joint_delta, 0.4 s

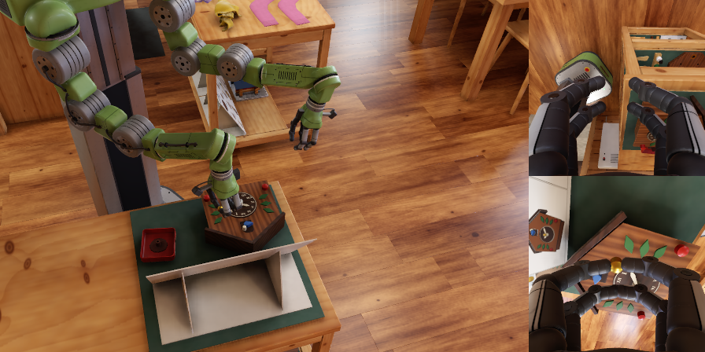R joints -14 16 52 46 119 151 -34, 580 -67 147, 1 4 -100, -97 25 0, 9, tips 17 -12 130, 18 12 130, -18 6 130, -18 -4 130. L joints 18 18 69 15 129 149 -108, 551 310 143, -14 -21 -97, 85 -52 -1, 27, tips 18 21 147, 18 -22 146, -18 -22 146, -18 22 146. Torso joints 685. Base. Camera 1288 -716 1277, -45 53 -72, 74 68 3

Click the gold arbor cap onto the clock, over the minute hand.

R455539426548487510711491t501515490i500476483m500477482r500524482 L500500500500500500500499t500500499i500501500m500500500r500499500 B500500500
